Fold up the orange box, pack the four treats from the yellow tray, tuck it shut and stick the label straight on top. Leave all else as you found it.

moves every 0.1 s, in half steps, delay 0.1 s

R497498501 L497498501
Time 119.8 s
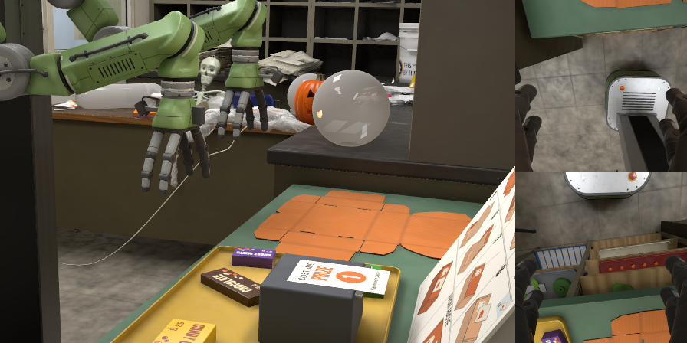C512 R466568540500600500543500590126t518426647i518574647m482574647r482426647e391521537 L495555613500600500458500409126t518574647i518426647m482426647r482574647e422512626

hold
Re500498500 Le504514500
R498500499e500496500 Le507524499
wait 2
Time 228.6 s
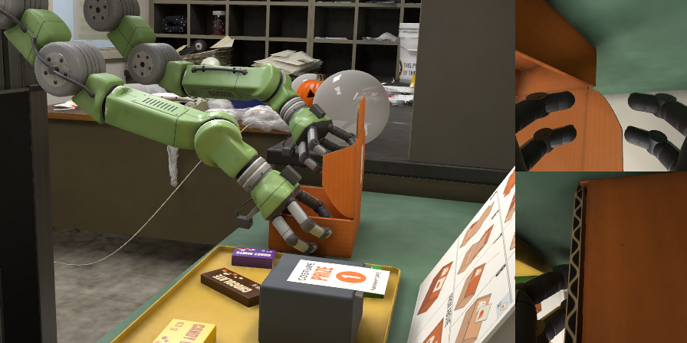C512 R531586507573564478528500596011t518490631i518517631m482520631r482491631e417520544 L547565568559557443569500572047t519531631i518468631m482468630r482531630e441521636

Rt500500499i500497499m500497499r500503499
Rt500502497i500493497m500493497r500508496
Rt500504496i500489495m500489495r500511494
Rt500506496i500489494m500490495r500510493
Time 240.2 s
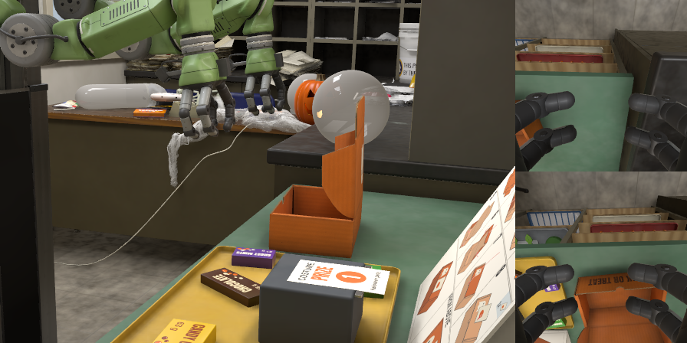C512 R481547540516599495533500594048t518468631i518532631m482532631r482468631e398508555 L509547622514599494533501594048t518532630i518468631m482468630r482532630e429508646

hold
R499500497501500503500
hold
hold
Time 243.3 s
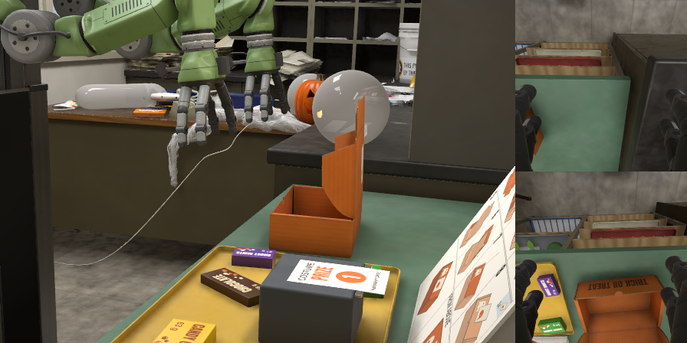C512 R480547541513599495533500594126t518426647i518574647m482574646r482426646e398506555 L508547622513599495533500594126t518574647i518425646m482426646r482574646e429507646

B506491502
B512482504
B518472505
B523464506
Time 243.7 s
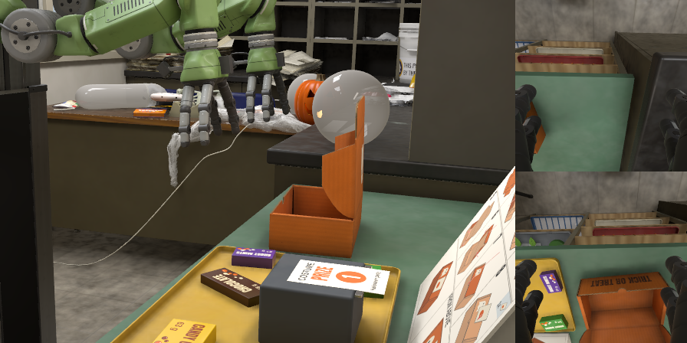C512 R481546538513599494533501595126t518426647i518574647m482574646r482426646e400506550 L509547620513599495533501595126t518574647i518425647m482426646r482574646e430507642

B528457507
B531452508
B534449510
B535447510
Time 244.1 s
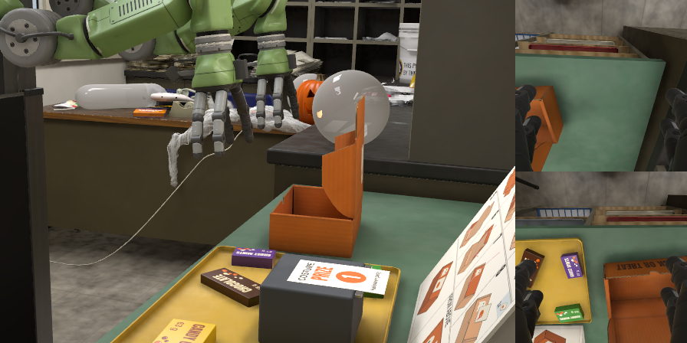C512 R489547515513599495530500595126t518426647i518574647m482574646r482426646e406506530 L515547597514599496530500595126t518574647i518425647m482426646r482574646e435507622

B535446510
B534447510
L496498500 B533450509
B530454508
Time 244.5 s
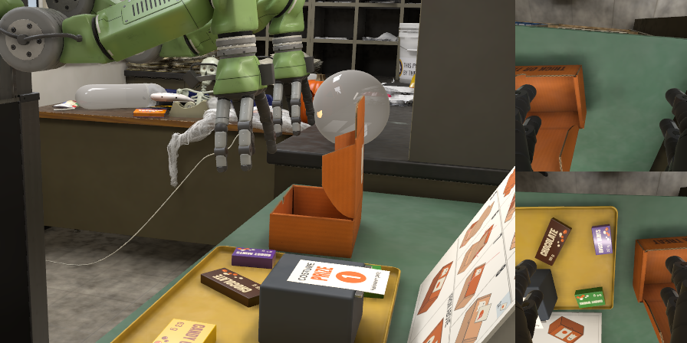C512 R499547491513599496527500596126t518426647i518574647m482574646r482426646e416506504 L523547574514599496527500596126t518574647i518425647m482426646r482574646e441507596

B526460507
B521468506
B515477504
B509486502
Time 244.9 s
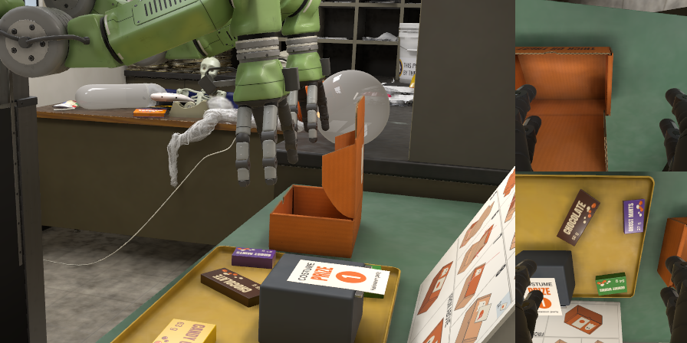C512 R507547474513599497525500597126t518426647i518574647m482574646r482426646e423506484 L528547557514599497525500597126t518574647i518425647m482426646r482574646e446507577

hold
hold
hold
hold
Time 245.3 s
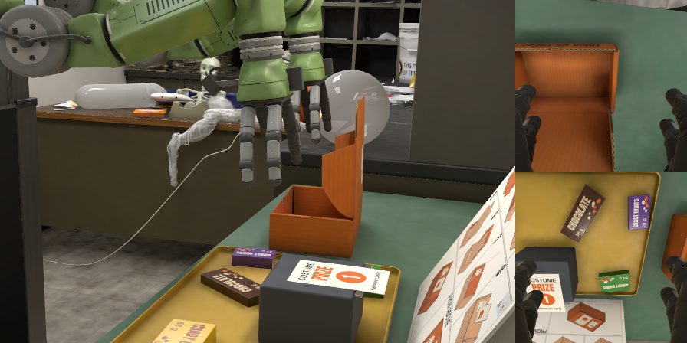C512 R507547473513599496525500597126t518426647i518574647m482574646r482426646e425506480 L529547556514599496525500597126t518574647i518425647m482426646r482574646e447507573

hold
hold
hold
hold
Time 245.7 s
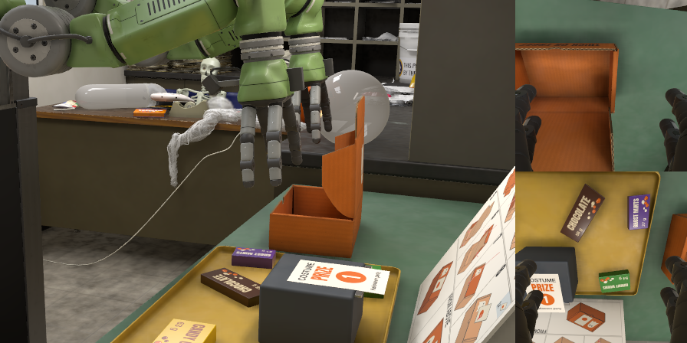C512 R508547472513599496525500597126t518426647i518574647m482574646r482426646e425506480 L529547556514599497525500597126t518574647i518425647m482426646r482574646e448507573

hold
hold
R497500501 L497500501
R498512499e503512499 L498510499e503512499
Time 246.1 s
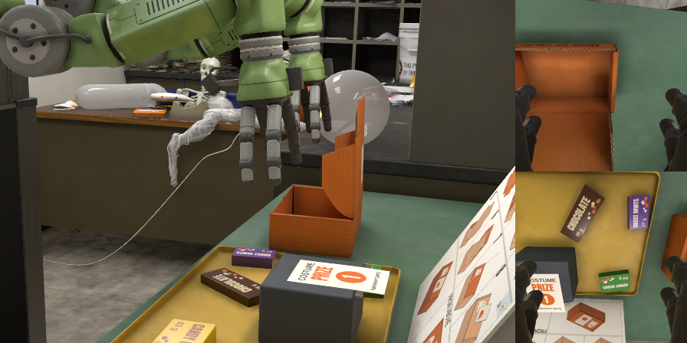C512 R507547473513599496525500597126t518426647i518574647m482574646r482426646e425506480 L529547556514599496525500597126t518574647i518425647m482426646r482574646e448507573

R498528499e503528499 L498528499e503528499
R498540499e502540501 L498542499e500540500
R500544500e500544500 L500546500e500544500
R499544502e500544500 L497542501e502544501
